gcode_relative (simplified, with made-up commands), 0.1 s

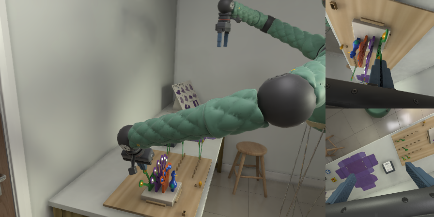R 633 -107 664, 0 0 -100, 0 100 0, 110. L 703 594 191, 11 -57 -81, 98 19 0, 2. Camera 198 1366 688, 46 -84 -26, -87 -49 3

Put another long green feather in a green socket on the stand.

T1 G91 G1 X0.0 Y-0.1 Z0.0
T2 G91 G1 X0.1 Y-0.1 Z0.0 A0.0 B0.0 C0.0 S19.0
